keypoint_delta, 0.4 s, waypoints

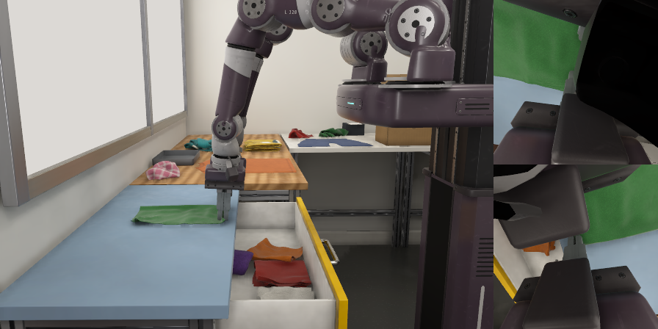R -61 314 1079, -8 96 -25, -100 -8 4, 2. L -63 321 998, -7 99 7, 100 7 4, 4. Base. Camera 1136, 0 19 98, 100 1 0

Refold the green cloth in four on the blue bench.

R500495500496499501505500501 L500496497500499505500499505 B500500500
